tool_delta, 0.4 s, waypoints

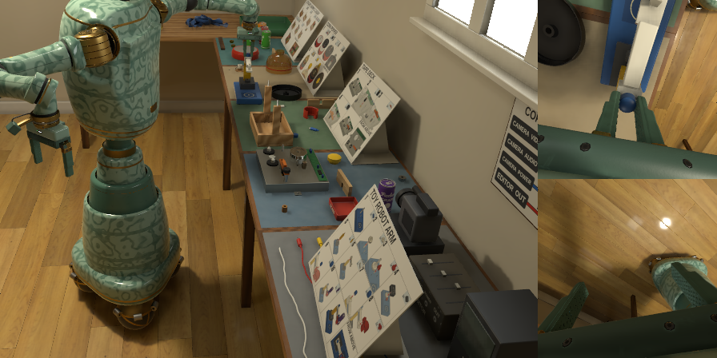R -531 733 1304, 1 100 0, -85 0 53, 110. L -52 792 2560, -1 100 2, -99 -1 -12, 21. Base. Camera 982, 3 50 87, 100 -6 0

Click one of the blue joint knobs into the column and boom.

R501500500 L501501502500500500492 B500500500
